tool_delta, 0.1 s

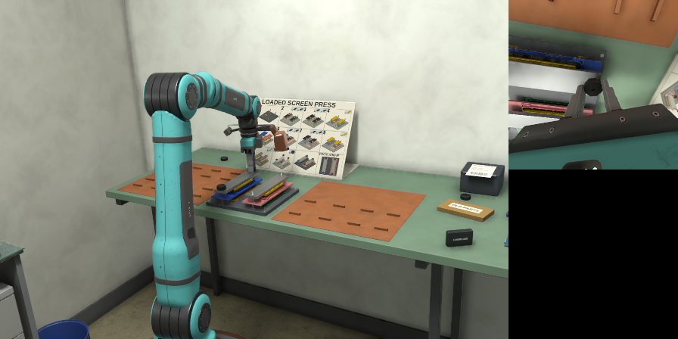R -51 607 1837, 0 100 0, 18 0 98, 31. Base. Camera 683, -2 32 95, 100 7 0

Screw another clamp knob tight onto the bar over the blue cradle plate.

R501499500500500568494 B500500500
